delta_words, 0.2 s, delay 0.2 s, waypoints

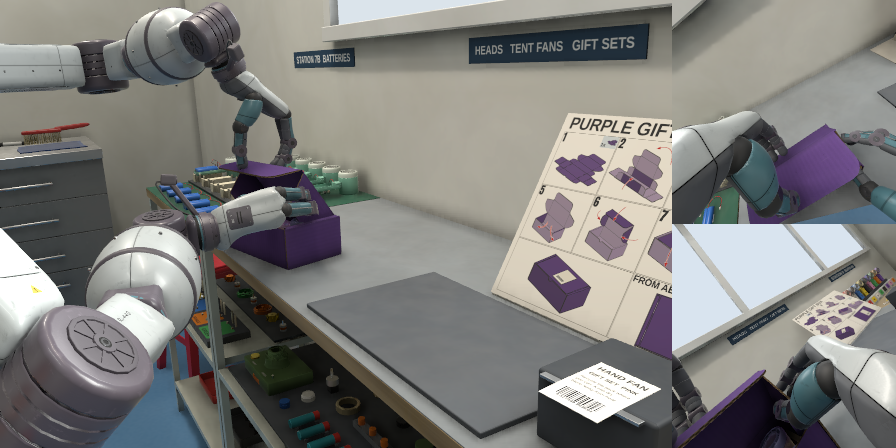R -83 252 1082, 53 18 83, 84 -29 -47, 13, tips 21 38 153, 30 72 155, 6 72 155. L -154 185 1181, -15 98 -12, -77 -19 -60, 61, tips 21 -17 153, 30 -99 155, 6 -98 155. Base. Camera 368, -1 26 97, 100 6 0

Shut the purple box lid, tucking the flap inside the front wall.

R left 2 up 1 away 5 tipleft 1 close 7t501504499i500495500m500497499 L right 0 ccw 1 close 1t500499501i500500500m500501500 B500500500
